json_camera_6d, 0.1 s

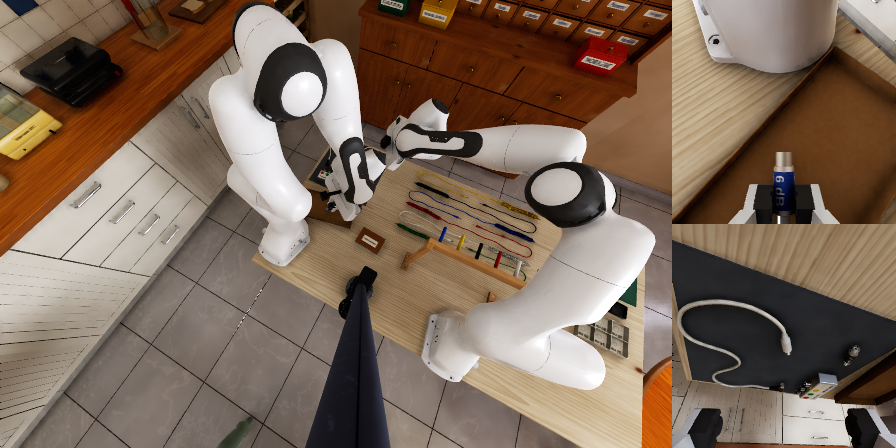R 201 -291 939, -45 28 85, -11 92 -36, 80. L -16 -74 920, -58 53 62, -42 -85 33, 13. Camera 886, 0 -37 -93
{"right": {"position": [0.201, -0.291, 0.939], "rotation": [0.886, 0.257, 0.386, -0.110, 0.925, -0.365], "gripper": 0.080}, "left": {"position": [-0.016, -0.074, 0.920], "rotation": [-0.702, 0.071, -0.709, -0.420, -0.845, 0.331], "gripper": 0.013}}

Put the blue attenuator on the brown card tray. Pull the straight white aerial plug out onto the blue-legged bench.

{"right": {"position": [0.201, -0.291, 0.939], "rotation": [0.886, 0.258, 0.386, -0.110, 0.925, -0.365], "gripper": 0.080}, "left": {"position": [-0.016, -0.072, 0.922], "rotation": [-0.712, 0.058, -0.700, -0.402, -0.851, 0.338], "gripper": 0.000}}
